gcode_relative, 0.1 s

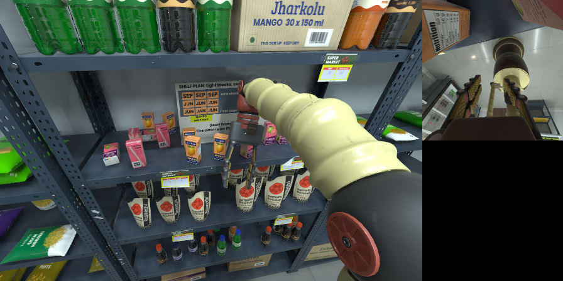R 424 30 15, -38 21 -90, -22 -97 -14, 58. Base. Head -10 32. Camera 63 176 400, 83 -15 -53, -17 -98 0

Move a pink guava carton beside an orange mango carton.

G91 G1 X0.7 Y19.2 Z5.3 A1.9 B1.3 C-3.6 S58.4
